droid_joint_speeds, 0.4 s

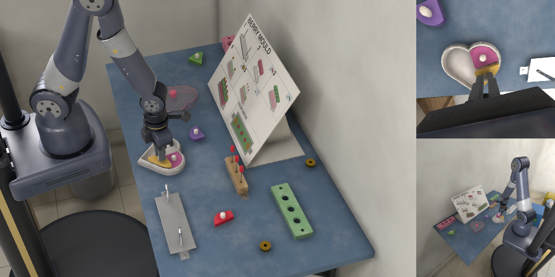R joints 30 32 125 0 24 148, 296 -135 858, -1 0 -100, 4 -100 0, 13. Torso joints 523. Base. Camera -51 -1261 2063, 29 65 -70, 90 -43 -3

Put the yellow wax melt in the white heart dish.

[0.00, 0.12, 0.00, 0.00, -0.12, 0.00, 1.00, 0.000, 0.000, 0.000, 0.000]
